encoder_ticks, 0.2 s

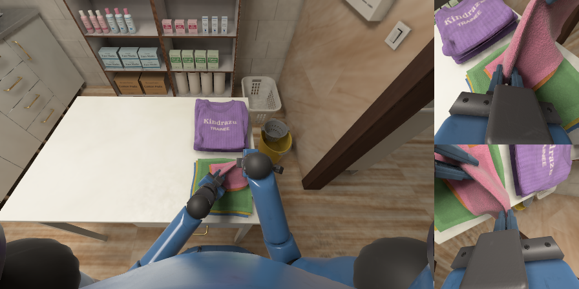R joints -22 -4 134 -13 -100 -71, 458 -116 956, 53 -2 -84, 84 -4 54, 7. L joints -39 -17 117 -18 -46 -5, 443 -14 866, 76 -33 -56, -58 -72 -37, 20. Torso joints 667. Base. Head 0 55. Camera 102 0 1582, 57 0 -82, 0 -100 0
1798,2006,3574,1899,909,1237,7,1604,1855,3376,1840,1521,1991,20,667,0,0,2048,2046,2674

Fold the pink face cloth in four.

1797,2005,3574,1899,909,1237,6,1602,1854,3377,1839,1521,1993,10,667,0,0,2048,2046,2673
